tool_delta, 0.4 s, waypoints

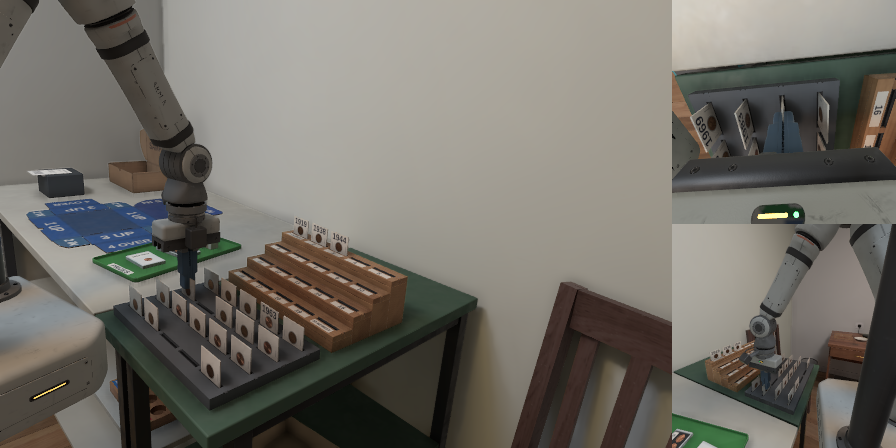R -252 369 806, 0 100 -1, 72 1 70, 0. Base. Camera 1238, 2 28 96, 100 -8 0

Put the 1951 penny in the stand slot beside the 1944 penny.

R499500489500500500499 B500500500
